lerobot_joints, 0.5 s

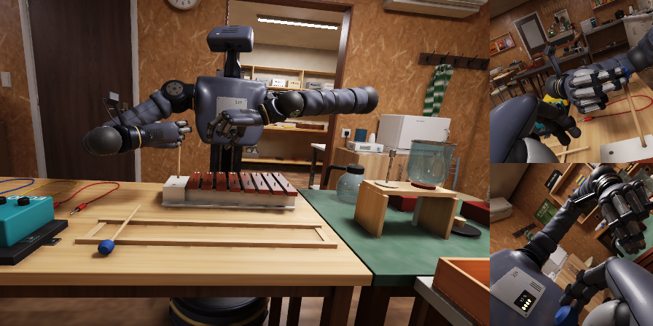R joints 33 49 -34 99 154 -95 5, 325 -176 229, -96 29 2, 29 95 14, 22, tips 15 27 124, 24 64 125, 6 64 125, -10 41 61, -22 40 55. L joints 96 40 -99 112 140 -28 -34, 414 -50 202, -24 -47 -85, -22 88 -42, 37, tips 15 -21 124, 24 -73 126, 6 -73 126, -10 -40 66, -22 -39 59. Torso joints 611. Camera 1097 -71 287, -97 14 -21, 13 99 7
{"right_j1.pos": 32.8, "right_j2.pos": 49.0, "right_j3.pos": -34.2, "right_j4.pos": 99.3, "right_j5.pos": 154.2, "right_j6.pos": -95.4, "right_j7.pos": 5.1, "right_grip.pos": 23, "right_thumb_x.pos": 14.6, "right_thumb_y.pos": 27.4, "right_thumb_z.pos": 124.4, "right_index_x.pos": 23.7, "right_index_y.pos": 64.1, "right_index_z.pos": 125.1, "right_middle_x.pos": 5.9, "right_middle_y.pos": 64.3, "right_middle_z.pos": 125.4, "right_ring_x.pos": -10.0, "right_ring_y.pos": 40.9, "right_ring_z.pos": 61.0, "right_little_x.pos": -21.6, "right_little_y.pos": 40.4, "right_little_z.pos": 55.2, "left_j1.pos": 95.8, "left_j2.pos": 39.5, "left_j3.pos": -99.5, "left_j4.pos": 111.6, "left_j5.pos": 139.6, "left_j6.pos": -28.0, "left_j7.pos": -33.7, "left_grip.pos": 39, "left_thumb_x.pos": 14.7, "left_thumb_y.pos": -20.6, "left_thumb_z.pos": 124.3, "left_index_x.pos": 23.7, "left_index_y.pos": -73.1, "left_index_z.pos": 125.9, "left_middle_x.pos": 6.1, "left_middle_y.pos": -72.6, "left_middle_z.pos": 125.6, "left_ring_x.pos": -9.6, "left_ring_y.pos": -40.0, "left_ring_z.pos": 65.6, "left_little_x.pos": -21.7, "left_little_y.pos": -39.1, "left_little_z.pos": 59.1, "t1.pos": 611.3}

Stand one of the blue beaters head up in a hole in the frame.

{"right_j1.pos": 31.9, "right_j2.pos": 48.7, "right_j3.pos": -34.3, "right_j4.pos": 98.5, "right_j5.pos": 153.1, "right_j6.pos": -96.2, "right_j7.pos": 3.7, "right_grip.pos": 7, "right_thumb_x.pos": 14.9, "right_thumb_y.pos": 30.8, "right_thumb_z.pos": 123.7, "right_index_x.pos": 24.0, "right_index_y.pos": 62.1, "right_index_z.pos": 125.1, "right_middle_x.pos": 5.9, "right_middle_y.pos": 62.4, "right_middle_z.pos": 124.9, "right_ring_x.pos": -10.1, "right_ring_y.pos": 40.8, "right_ring_z.pos": 61.0, "right_little_x.pos": -20.6, "right_little_y.pos": 39.4, "right_little_z.pos": 56.2, "left_j1.pos": 95.8, "left_j2.pos": 39.5, "left_j3.pos": -99.5, "left_j4.pos": 111.5, "left_j5.pos": 139.6, "left_j6.pos": -28.0, "left_j7.pos": -33.7, "left_grip.pos": 39, "left_thumb_x.pos": 14.8, "left_thumb_y.pos": -20.5, "left_thumb_z.pos": 124.3, "left_index_x.pos": 23.7, "left_index_y.pos": -73.1, "left_index_z.pos": 125.9, "left_middle_x.pos": 6.1, "left_middle_y.pos": -72.5, "left_middle_z.pos": 125.6, "left_ring_x.pos": -9.6, "left_ring_y.pos": -40.0, "left_ring_z.pos": 65.7, "left_little_x.pos": -21.6, "left_little_y.pos": -39.1, "left_little_z.pos": 59.1, "t1.pos": 611.3}
